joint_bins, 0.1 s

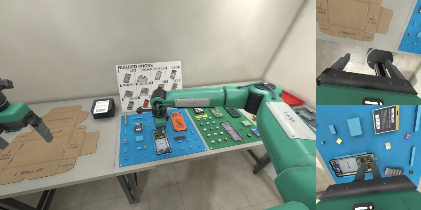R joints 88 32 -98 102 -94 81 -20, 565 -105 27, 0 1 -100, 100 0 0, 21. L joints 104 69 -82 125 -73 104 -122, 432 324 236, 0 0 -100, 0 -100 0, 110. Torso joints 600. Base. Camera 139 -15 550, 77 -15 -62, -19 -98 0

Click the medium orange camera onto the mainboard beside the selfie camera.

128 128 128 128 128 128 128 10 128 128 128 128 128 128 128 255 128 128 128 128
